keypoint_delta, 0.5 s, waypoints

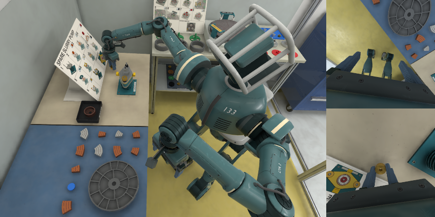R -257 847 978, 1 100 1, 69 0 -73, 28. L 61 642 273, 0 100 0, -61 0 79, 110. Base. Camera 889, 6 79 61, 100 -8 0

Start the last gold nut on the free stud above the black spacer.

R542387469512500460487500537 L500500500 B500500500
